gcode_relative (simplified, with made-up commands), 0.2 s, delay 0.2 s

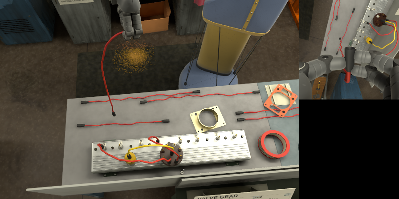R 702 -371 673, 22 0 -97, 74 66 17, 8, tips 0 -16 157, 15 16 159, -15 14 159. Base. Camera 1197 -87 1350, -38 -17 -91, -35 94 -3

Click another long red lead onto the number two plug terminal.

G91 G1 X1.1 Y-1.5 Z-0.2 A0.1 B0.0 C-0.6 S0.0
